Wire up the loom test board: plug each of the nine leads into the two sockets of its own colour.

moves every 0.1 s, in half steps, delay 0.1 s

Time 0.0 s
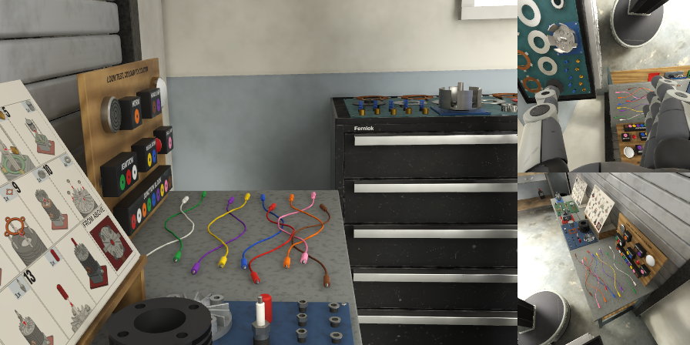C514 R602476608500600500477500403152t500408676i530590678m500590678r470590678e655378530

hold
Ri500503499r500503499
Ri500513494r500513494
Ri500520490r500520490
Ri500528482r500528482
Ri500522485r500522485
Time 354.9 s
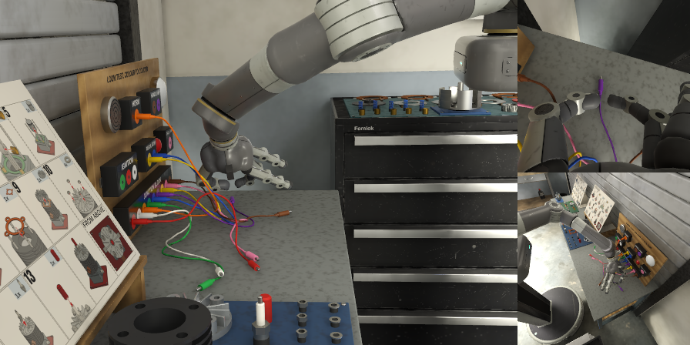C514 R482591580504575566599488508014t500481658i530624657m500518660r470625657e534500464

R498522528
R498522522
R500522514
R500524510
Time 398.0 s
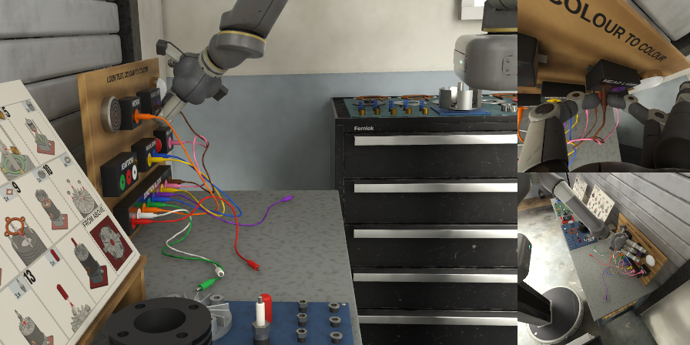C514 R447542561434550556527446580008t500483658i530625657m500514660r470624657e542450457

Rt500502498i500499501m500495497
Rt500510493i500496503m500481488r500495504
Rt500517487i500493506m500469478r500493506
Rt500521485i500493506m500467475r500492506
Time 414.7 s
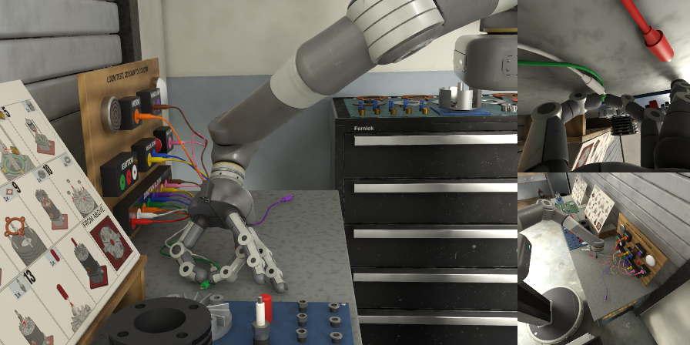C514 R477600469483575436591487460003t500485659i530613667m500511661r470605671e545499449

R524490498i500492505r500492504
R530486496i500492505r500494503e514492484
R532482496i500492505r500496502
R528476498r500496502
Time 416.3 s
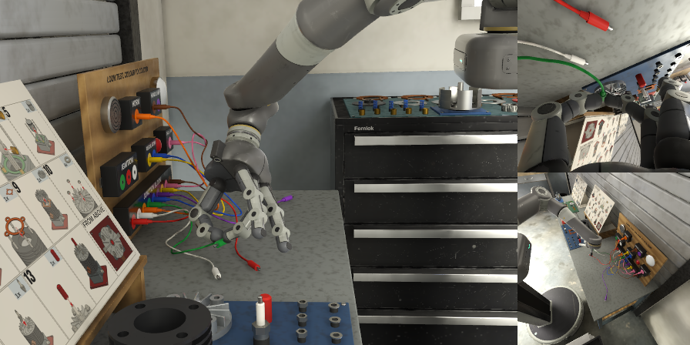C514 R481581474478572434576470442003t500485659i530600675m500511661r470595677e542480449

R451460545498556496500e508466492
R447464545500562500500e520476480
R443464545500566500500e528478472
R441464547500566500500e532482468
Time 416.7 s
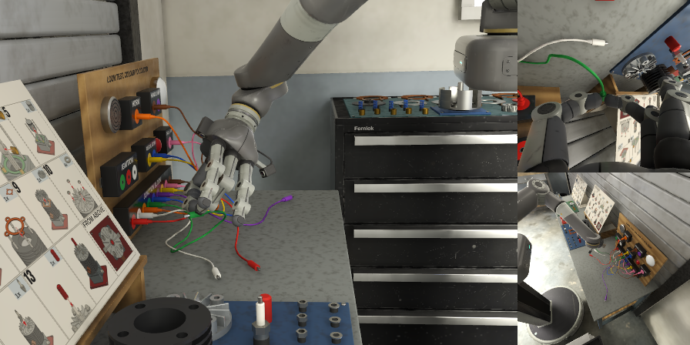C514 R468573485452572449541467415003t500485659i530600675m500511661r470595677e545474447

R439464545502564500500e538488463
R437468545500560500500
R437472541498552502500
R440480533498538502500
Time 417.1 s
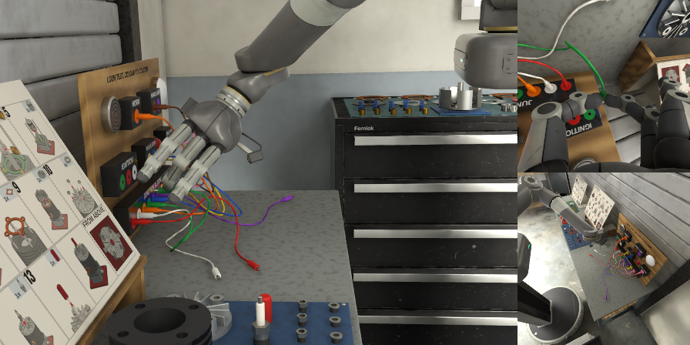C514 R455566496435571473500465406003t500485659i530600675m500511661r470594677e549471442

R448488521498524502500e496508504
R462494512500512502500e496514502
R476500504
hold
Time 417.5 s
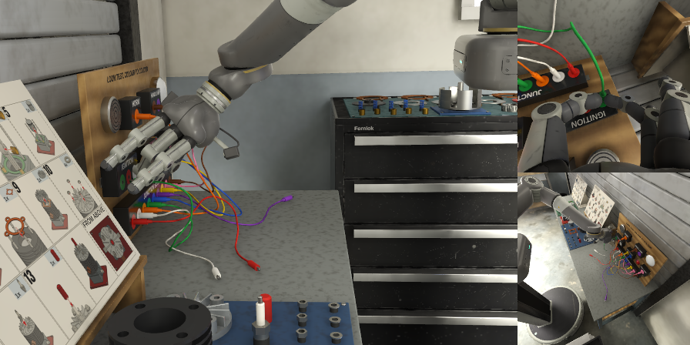C514 R446564499432571480489464407003t500485659i530600675m500511661r470594677e548472443

R498500500500500500500
hold
hold
R498502502
R496504502
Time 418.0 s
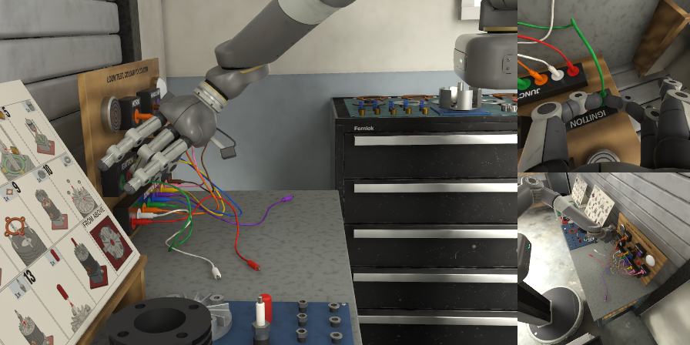C514 R445564499432571480489464407003t500485659i530600675m500511661r470595677e548472444

R492504502
R490502502
R492500502
R494498502
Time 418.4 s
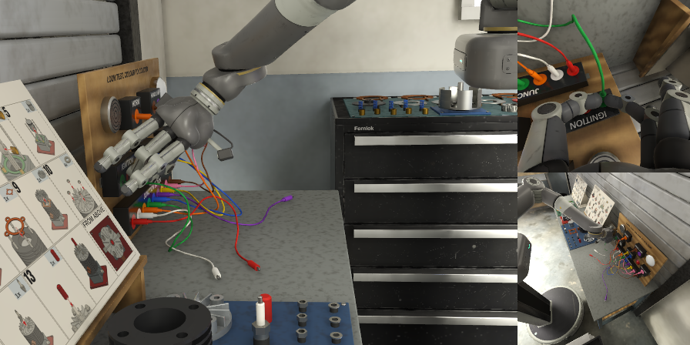C514 R444565499432571480489464407003t500485659i530600675m500511661r470595677e547473445

R494498502
hold
R492498500
hold
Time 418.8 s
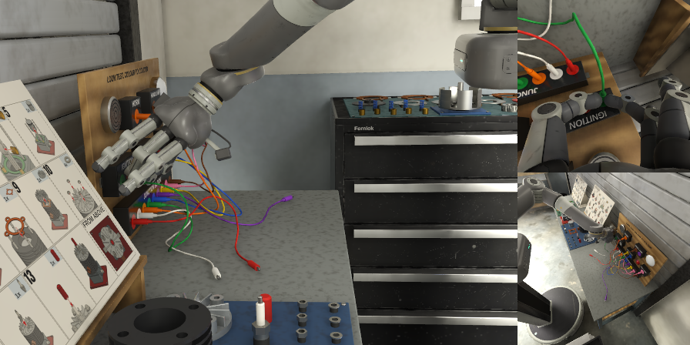C514 R443565499433571480489464407003t500485659i530600675m500511661r470594677e547473445

hold
R492500500
R490498500
R490498500
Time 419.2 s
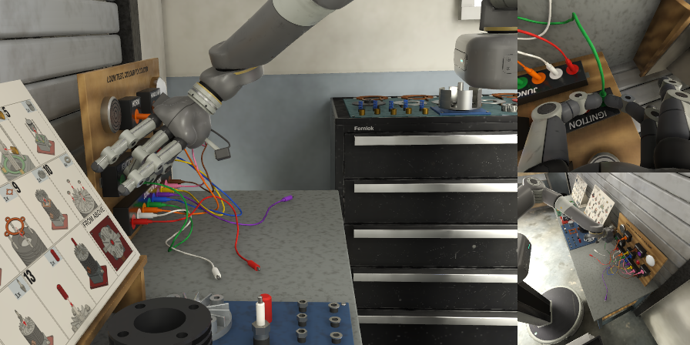C514 R443565499433571480489464407003t500485659i530600675m500511661r470594677e546473445

R490498500
hold
R490498500
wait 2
R492496500
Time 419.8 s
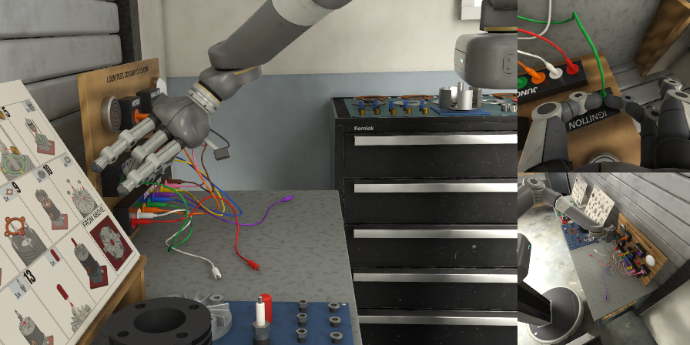C514 R443565500433571480489464407003t500485659i530600675m500511661r470595677e546473445

R494496498t500519487m500471480
Rt500507496m500489494
Rt500499500m500501500
Rt500498500m500502500
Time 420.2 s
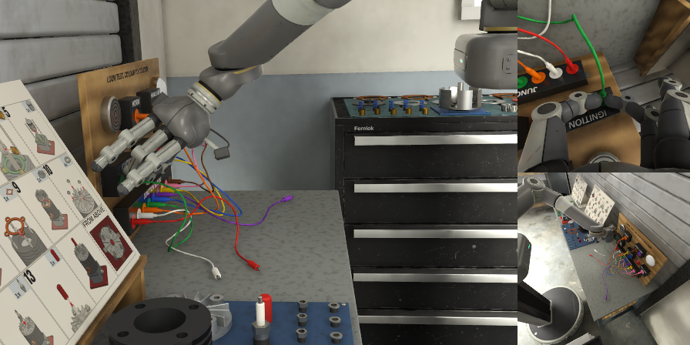C514 R442564499433571480489464407003t500485659i530600675m500511661r470595677e546472445

Rt500496500m500504500
Rt500495500m500505500
Ri500512493m500506500r500515492
Rt500498499i500518488m500504499r500520488
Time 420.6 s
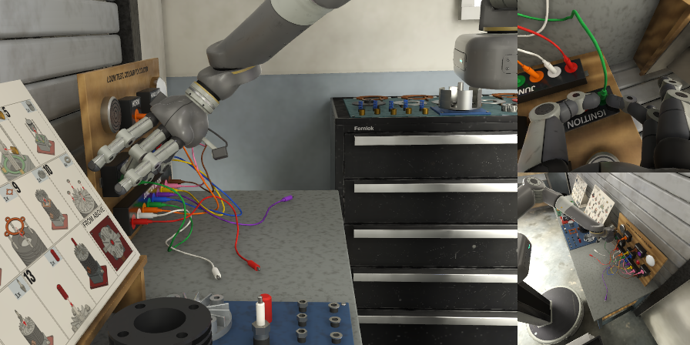C514 R442564499432571480489464407012t500481659i530602674m500516661r470597676e546472445

Ri500517488r500521487
Ri500510492r500516489
R502500500500500502500i500509492r500512491
R502508498502496510500i500508493
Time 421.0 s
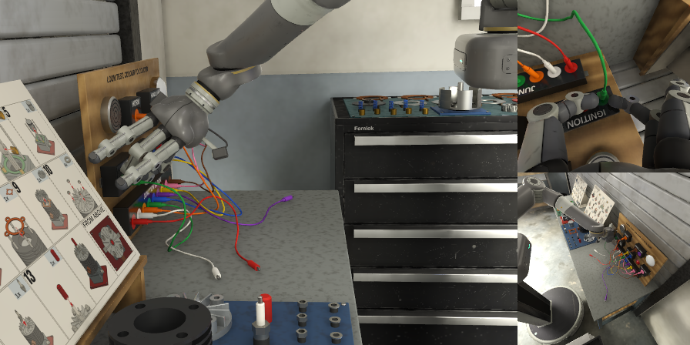C514 R442564499432571480490464407014t500480658i530615665m500518660r470620661e546472445

R502516498502494516500t500505500i500510492m500496500r500504496
R498516498502494518500m500495500e500536492
R496512498502494516500m500495500e502534496
Rt500504500m500499500
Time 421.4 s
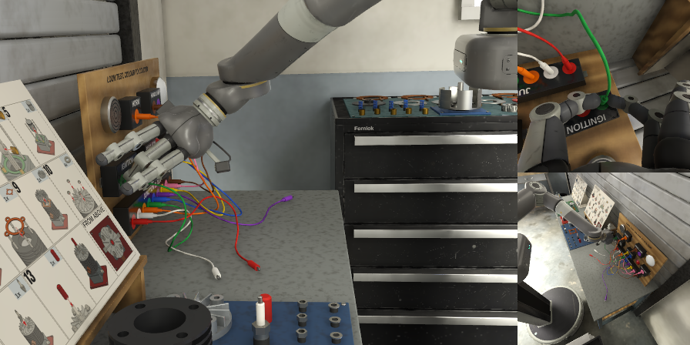C514 R442567499425562478498465406008t500484658i530622660m500515660r470624657e547479444

R498502500t500506496i500501499m500487493r500498502
Rt500515490i500497502m500474482r500494505
Rt500521484i500493506m500465472r500493506
Ri500492506m500468475r500492506
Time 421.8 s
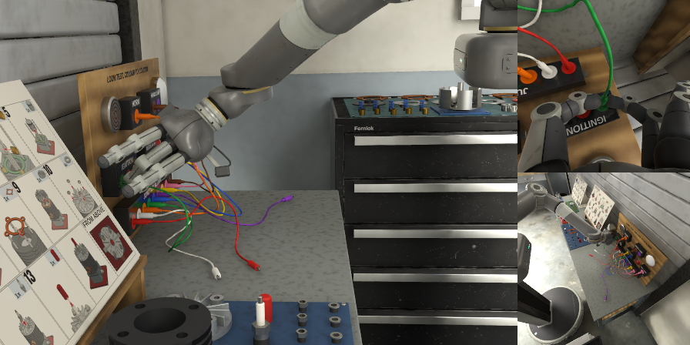C514 R441568499424562478499465406004t500485657i530617664m500512658r470620661e547480444

R500498498500500502500t500522485i500494505m500467476r500492506
Ri500495504r500492506
Ri500494504r500492505
R500498498500498496500i500496503r500492505
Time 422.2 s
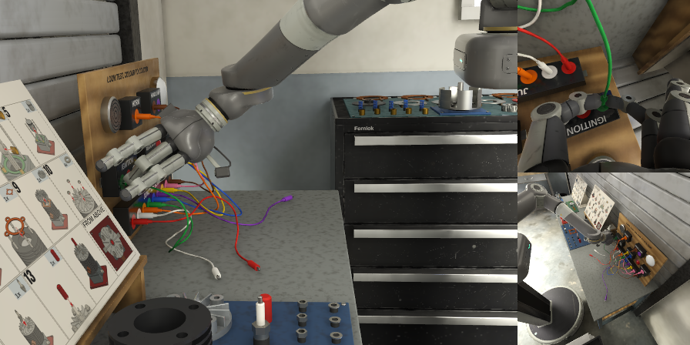C514 R441567499424561478499465406003t500485657i530610669m500512659r470611668e547480444

R498492498496492476500t500522484r500492505
R496488500495486458500r500492505e470504528
R494488504496488464500r500492505e482520520
R490492502500494482500r500493504e486500516
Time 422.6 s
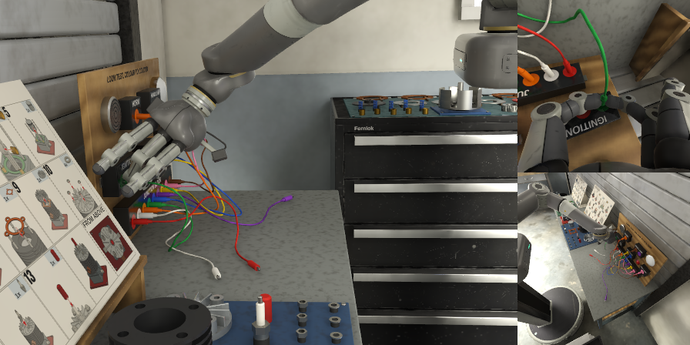C514 R442567499441576472497463407003t500485657i530607671m500511659r470601673e543479448

R486494500e490490512
R482496500e492496510
R478496500500500502500
R476494500
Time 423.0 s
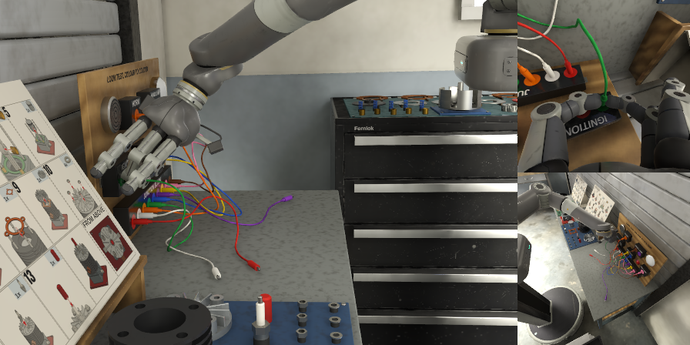C514 R441567499443577471497463407003t500485657i530608671m500512659r470597676e541478450

R474494500
R474494500
R472494500
hold
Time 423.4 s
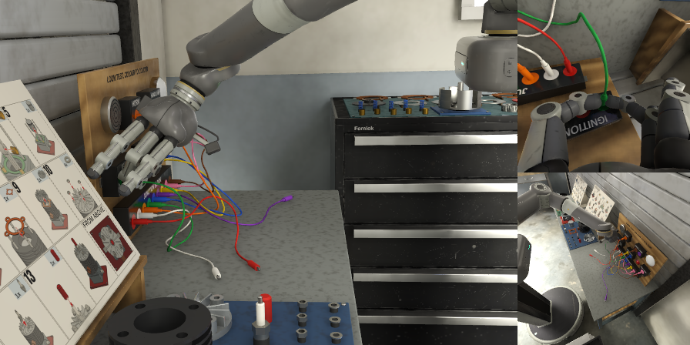C514 R440567499443577471497463407003t500485657i530608671m500512659r470597676e541479451

R482492500
R494492500
R500494500
R504494500
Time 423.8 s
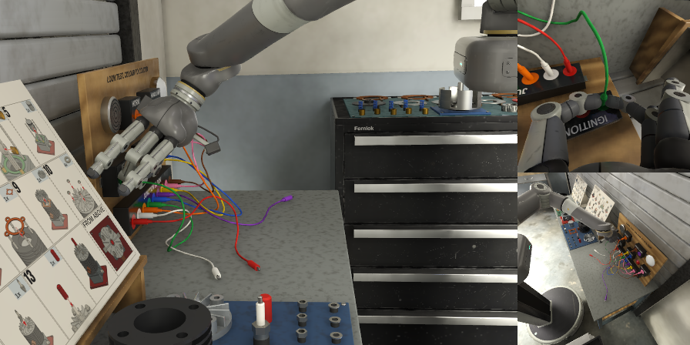C514 R440567499443577471497463407003t500485657i530608671m500511659r470597676e541478450

R504494500
Rm500467474r500499500
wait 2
R498494500r500499500
R492494500
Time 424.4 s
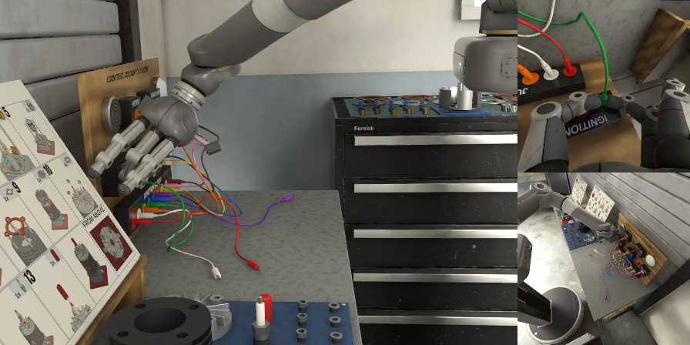C514 R440567499443577471497463407003t500485658i530608671m500511659r470596676e541478451

R490494502
R486494502
hold
R488494500t500517489m500474482
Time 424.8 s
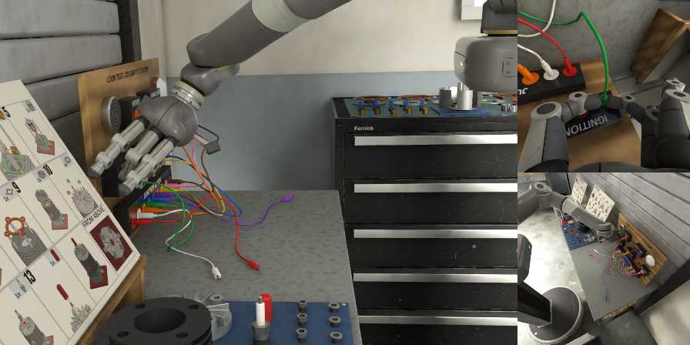C514 R440567499443577471497463407003t500485657i530608671m500511659r470595676e541478451

R494494500t500506497m500490495
R500494498t500499500m500500501e506506492
R502496498t500498500m500501500e506504492
Rt500497499m500503499
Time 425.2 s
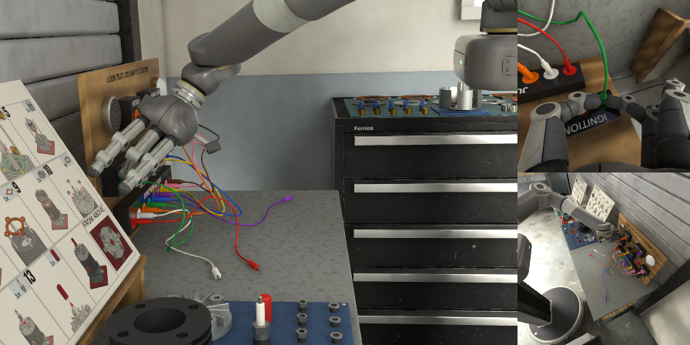C514 R440566499443577471497463407006t500483658i530608671m500512660r470595676e541478450

R502500500t500497499m500504499
Rt500496499i500508494m500505500r500514493
R508494502t500497500i500507495r500520489
R514488504t500499501i500513490r500522486
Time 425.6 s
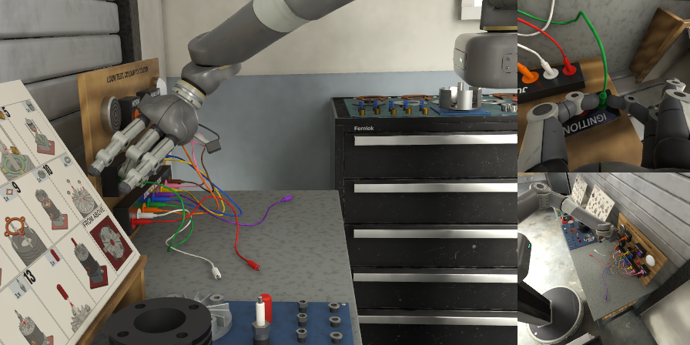C514 R441566499443577471497463407014t500479657i530610669m500517660r470606671e542477450

R520478504r500516489
R526472504t500500501i500507495m500502500r500511491
R532478502502502500500i500505496r500507494
R538488498506502502500i500505495e528496472
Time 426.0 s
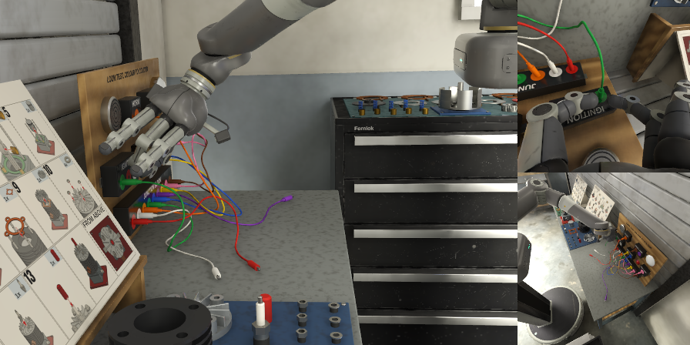C514 R446561500442577472497463407017t500479658i530620661m500519660r470621661e544473447

R546500491508502504500r500505496e545510455
R552508483510504506500
R560518479518506508500
R568524477524508510500e603550423
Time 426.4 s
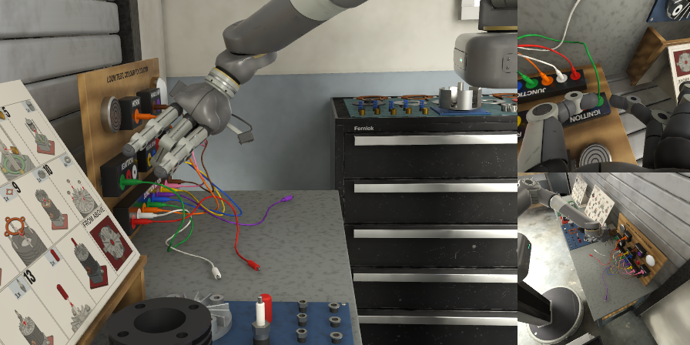C514 R458562497438576481495472404017t500479658i530624657m500519660r470623659e557476436

R560520477526506508500t500500499e605552433
R546514483524504506500e591548453
R530510490514502502500e556530475
R518506494
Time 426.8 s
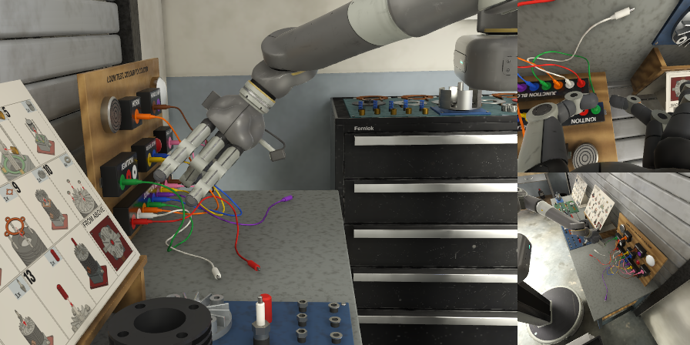C514 R468565493434575495493487401017t500479658i530624657m500519660r470623658e575486425

R508506498502500500500
hold
hold
hold
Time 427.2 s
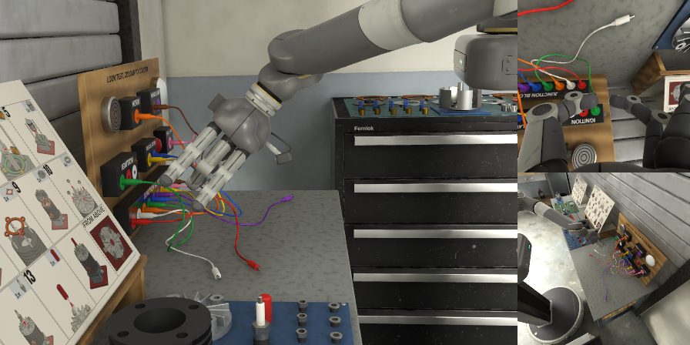C514 R469566493434575495493488401017t500479658i530624657m500519660r470623658e577487424

Re492476502
hold
Re474424512
Re464400522
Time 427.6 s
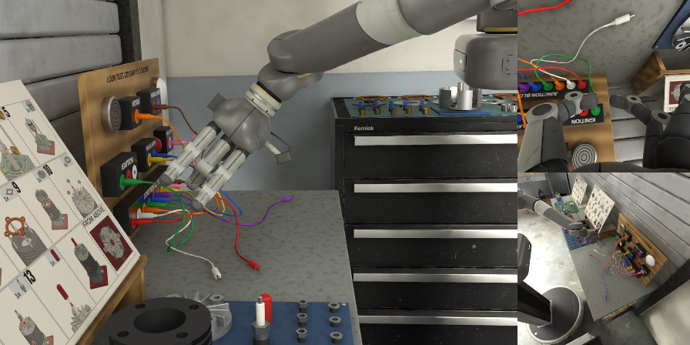C514 R469566493434575496493488401017t500479658i530624657m500519660r470623658e574478425

R500498500e466410528
Re470422530
Re470424534
Re470432536
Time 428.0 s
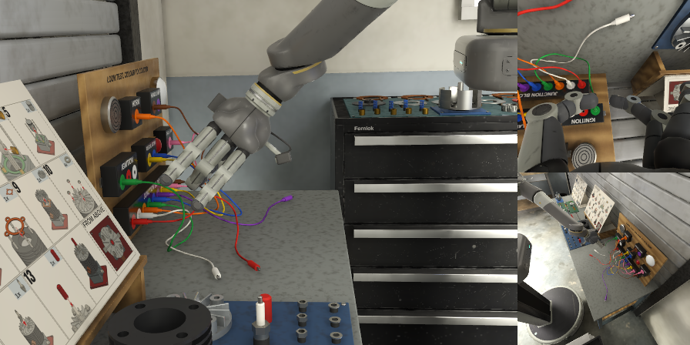C514 R469566493434575495494488401017t500479658i530624657m500519660r470623658e567460432

Re469430542
Re471434544
Re473440546
Re473444548
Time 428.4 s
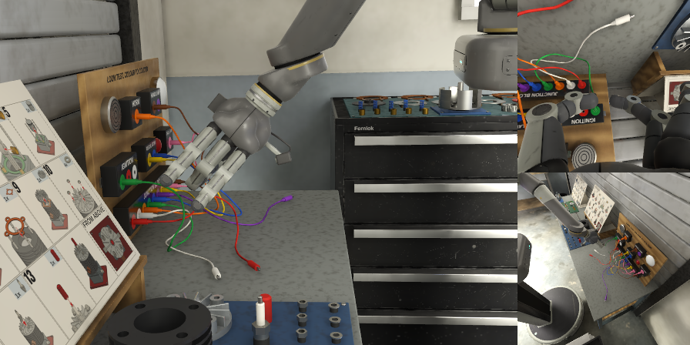C514 R469566493434575495493488401017t500479658i530624657m500519660r470623658e561446441

Re473448550
Re473450552
Re475454554
Re477458554
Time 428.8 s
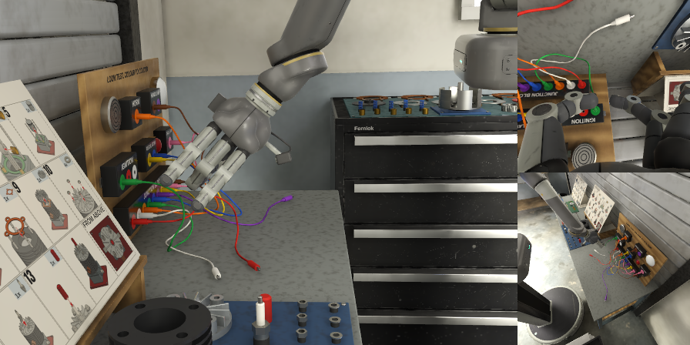C514 R469566493434575496493488401017t500479658i530624657m500519660r470623658e555435452

Re477464556
Re479466556
Re479470556
Re481472554
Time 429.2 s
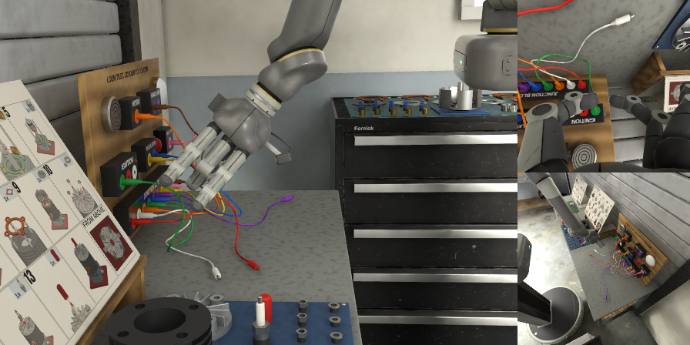C514 R469566493434575496493488401017t500479658i530624657m500519660r470623658e551428464

Re481474554
Re481478556
R500500500e483480556
Re485484554
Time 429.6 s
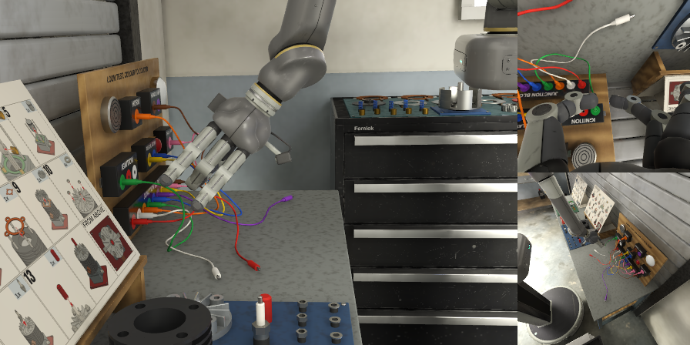C514 R469566493434575496493488401017t500479658i530624657m500519660r470623658e547423475

Re485484554
Re485486554
Re487488554
Re489492548
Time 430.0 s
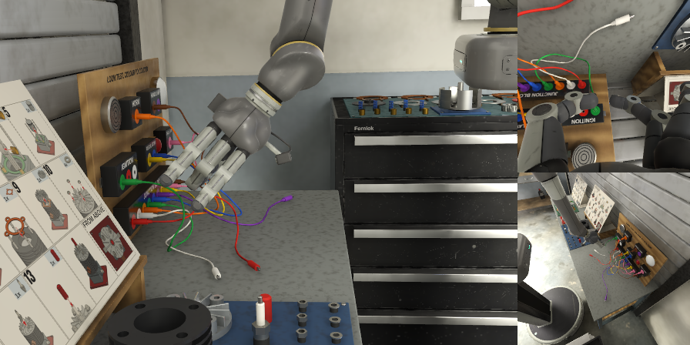C514 R469566493434575496493488401017t500479658i530624657m500519660r470623658e544420486

hold
hold
hold
R508504498
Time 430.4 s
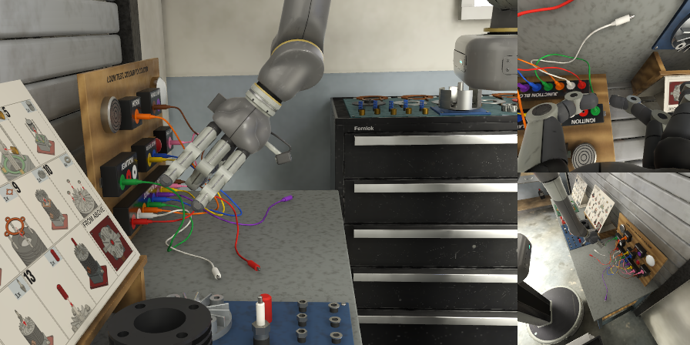C514 R469566493434575495493488401017t500479658i530624657m500519660r470623658e544420490

R514508496498496500500
R518512496496486500500
R518514498494474500500
R520514498492460500500
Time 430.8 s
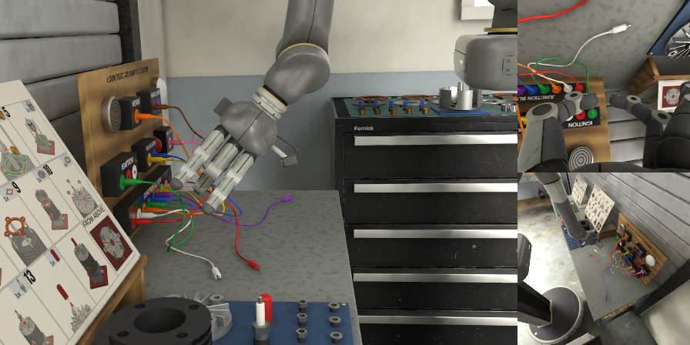C514 R473568492435575487504486401017t500479658i530624657m500519660r470623658e541421495

R522516496490452498500
R522516496490450498500
R518514498492448498500
R516512498492448496500e485520564
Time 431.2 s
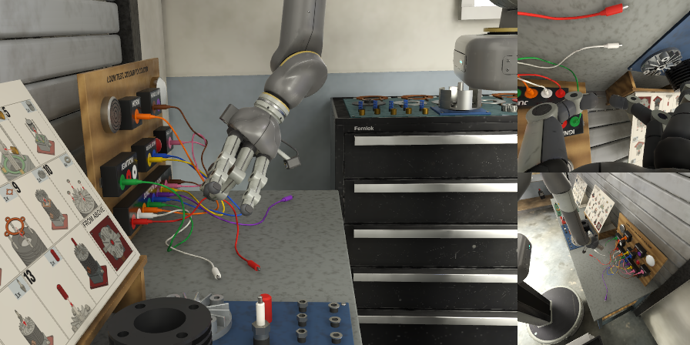C514 R478572490445574460539480410017t500479658i530624657m500519660r470623658e536424514

R516512498494450496500e484524526
R516512498494450496500e480528498
R516514494496442496500e478534494
R518516496500436498500e476538498
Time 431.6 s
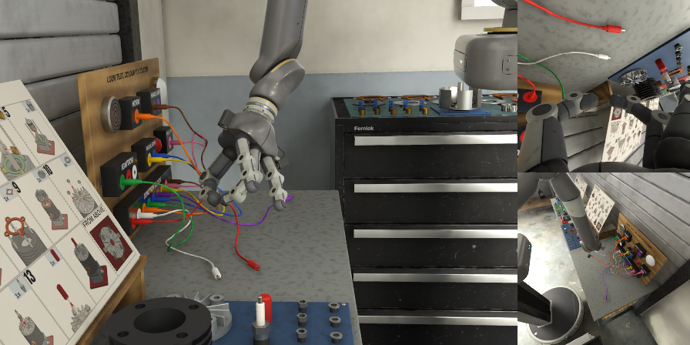C514 R482574489468573440570476433017t500479658i530624657m500519660r470623658e532430516

R520518496502432502500e476540494
R520518494504432506500
R520518490504432508500
R522516490502432508500
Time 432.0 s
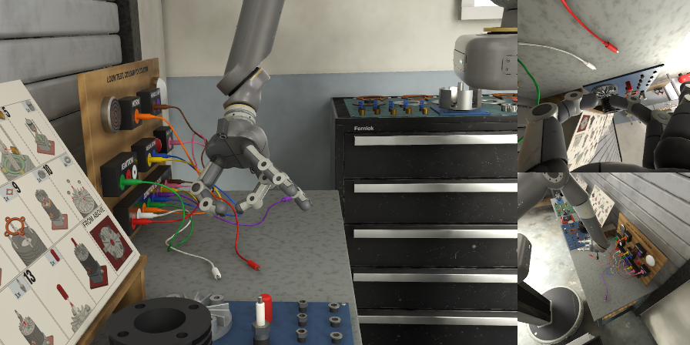C514 R487578487499574433595481477017t500479658i530624657m500519660r470623658e528439514

R522516490500440508500
R520516490500448508500
R518514490500458506500
R516512492500468506500
